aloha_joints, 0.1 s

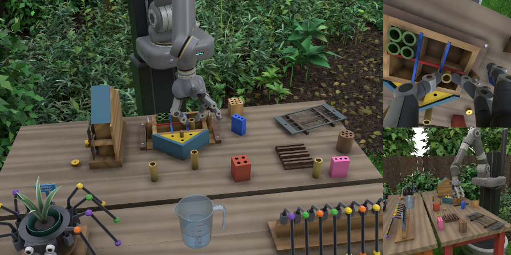R joints -6 21 -20 135 14 32 -127, 424 -71 86, 1 5 -100, 8 100 5, 19, tips 0 -24 176, 30 95 176, 0 18 177, -30 95 176. Torso joints 764. Base. Camera 1534 -568 863, -76 34 -56, 43 90 -4
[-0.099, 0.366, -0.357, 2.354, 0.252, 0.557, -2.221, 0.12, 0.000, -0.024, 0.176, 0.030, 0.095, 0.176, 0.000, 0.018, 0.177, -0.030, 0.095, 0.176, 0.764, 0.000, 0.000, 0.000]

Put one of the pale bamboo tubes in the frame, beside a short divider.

[-0.099, 0.364, -0.357, 2.355, 0.252, 0.557, -2.221, 0.03, 0.000, -0.019, 0.175, 0.030, 0.095, 0.176, 0.000, 0.011, 0.175, -0.030, 0.096, 0.176, 0.764, 0.000, 0.000, 0.000]
